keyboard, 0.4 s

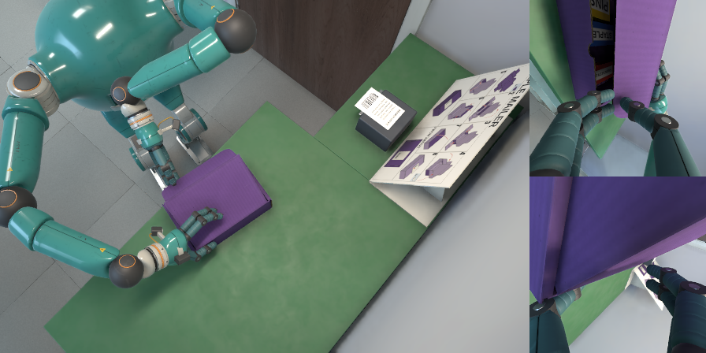R -170 1060 224, 69 53 48, 16 -77 62, 83, tips 0 -52 145, 12 48 147, -12 48 147. L -274 1025 348, 38 52 -76, 30 -85 -43, 7, tips 0 12 146, 12 -13 147, -12 -12 147. Base. Camera 1159, -4 95 32, 100 4 0

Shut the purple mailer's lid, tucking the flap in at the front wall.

R> d2 r1 s1 i1 e1 j1 x18 thumb 0 2 0 L> d12 r4 s17 i5 j3 x1 index 0 1 0
